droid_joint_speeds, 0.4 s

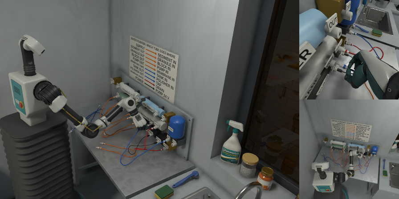R joints 28 21 86 -10 -98 104, 533 -461 964, 44 8 -89, -24 -95 -21, 0, tips 18 36 106, 19 51 108, 7 45 62, -10 43 56, -22 42 51. Torso joints 397. Base. Camera -660 -1532 1970, 68 59 -44, 67 -74 5

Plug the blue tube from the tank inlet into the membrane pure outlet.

[0.07, -0.04, -0.07, -0.04, 0.01, -0.02, 1.00, -0.002, -0.012, 0.006, -0.005, 0.012, 0.008, 0.000, 0.000, 0.000, 0.000, 0.000, 0.000, 0.000, 0.000, 0.000, 0.000, 0.000, 0.000, 0.000]
